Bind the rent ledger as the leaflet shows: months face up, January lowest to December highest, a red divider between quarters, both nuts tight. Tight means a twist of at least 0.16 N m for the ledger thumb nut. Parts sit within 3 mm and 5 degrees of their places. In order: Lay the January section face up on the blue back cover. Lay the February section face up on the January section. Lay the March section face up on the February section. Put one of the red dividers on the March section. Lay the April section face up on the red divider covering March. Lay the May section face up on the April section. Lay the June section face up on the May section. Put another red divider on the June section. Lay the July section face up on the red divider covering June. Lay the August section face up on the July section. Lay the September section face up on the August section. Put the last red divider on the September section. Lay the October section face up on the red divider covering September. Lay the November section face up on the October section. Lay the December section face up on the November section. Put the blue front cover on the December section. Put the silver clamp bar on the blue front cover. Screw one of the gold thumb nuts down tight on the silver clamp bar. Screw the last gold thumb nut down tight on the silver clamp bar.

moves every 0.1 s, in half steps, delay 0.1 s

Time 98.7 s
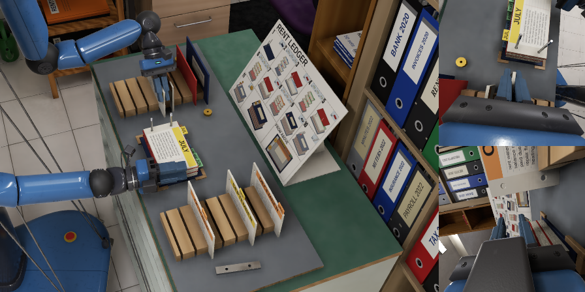C550 R495808487597500525500600500028e371775443 L475805552523580445408500461009e388776558

L523408446493502495500
R497498499 L522406444491502496500
R488492500501498493500 L522408444492500498500
R476486502503498485500 L521414443491500500500
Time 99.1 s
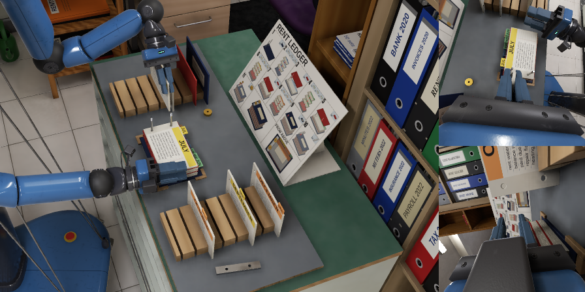C550 R494808487597499525501600500028e371775442 L479785540525576440408500461009e396774559

R463478504507496476500 L516432429487500510500
R453472506507494468500 L508452413483502519500
R448470506508494466500 L501476408482502526500
R448468506508494466500 L497490408483502530500
